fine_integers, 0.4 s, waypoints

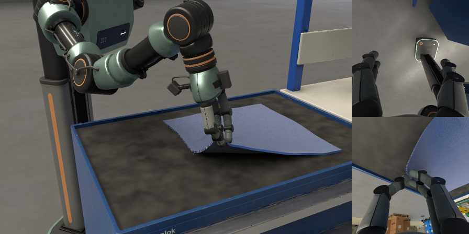R 646 -486 1038, 28 7 -96, 3 100 8, 0, tips 0 -10 147, 12 6 147, -12 3 148. L 313 326 1220, 0 0 -100, 0 -100 0, 126, tips 0 75 145, 12 -74 147, -12 -74 147. Camera 785 -1105 1350, -33 86 -39, 94 35 -1
64588,-48560,103821,565,28570,1075,0,0,-993,14665,1152,608,14670,-1151,324,14806,31339,32568,122045,-31410,4,26,12610,0,7515,14544,1152,-7410,14652,-1152,-7410,14652

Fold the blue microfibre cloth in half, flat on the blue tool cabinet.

61656,-46460,108821,-1806,27171,717,40,0,-34,14262,1152,65,14425,-1151,-511,14391,31442,32649,121955,-31410,9,27,12610,0,7516,14544,1151,-7410,14652,-1152,-7410,14652
